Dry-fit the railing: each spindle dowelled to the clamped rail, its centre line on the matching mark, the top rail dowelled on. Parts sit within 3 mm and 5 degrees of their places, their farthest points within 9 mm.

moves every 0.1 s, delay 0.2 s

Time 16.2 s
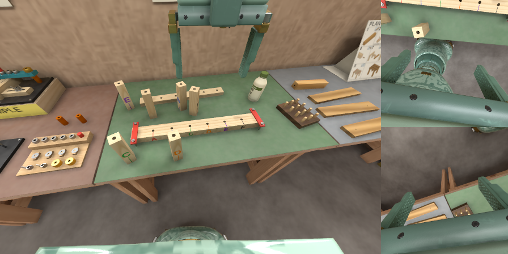C551 R640535265499600500400499499110e576497294 L508534310501600501600499502110e439497295 E499552

hold
R500497499 L500497499
R500492498e501496499 L500491498e500491497
R500485498e502491498 L500484498e500482493
R500478497501500500500e501485496 L500478498501500500500e501476491
R499474498e500481495 L499474498e502473489
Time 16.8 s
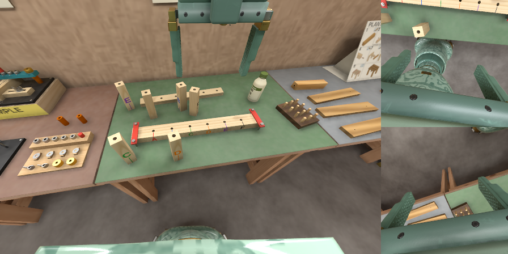C551 R640535266499600500400499499110e576498295 L508534311501600501600499502110e439496294 E499552

R499473499e499480494 L499473499e502475491
R500477500e499482495 L500476500e502477492
R500479500e500482496 L500478500e502480494
R500480500e499483496 L500480500e502478493
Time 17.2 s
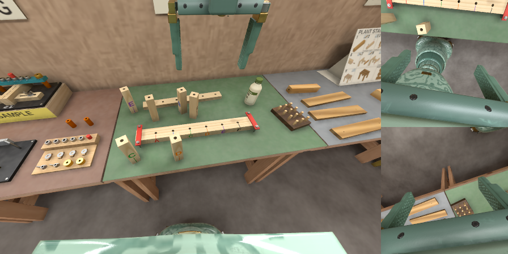C551 R640534270499600501400499499110e576499297 L508532314501600502600499502110e440495294 E499552

R500479500e499482496 L500480499e502478493
R500480500e499483497 L500480499e502479494
R499480500e499483497 L500480500e502479494
R499480501e499483497 L500480501e502480495
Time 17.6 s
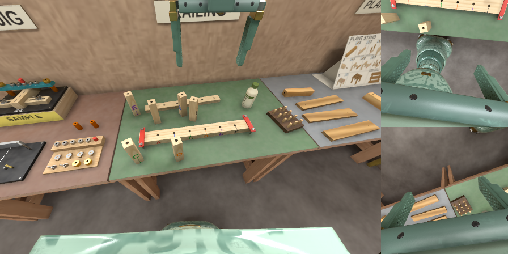C551 R640534273499600501400499499110e575501299 L508532318501600502600499502110e440496295 E499552

R500481501e500485498 L499483501e501482496
R500486501e500488500 L499487501e500484498
R500493500e500495501 Le500491500
R500499500499500500500 L500499500499500500500
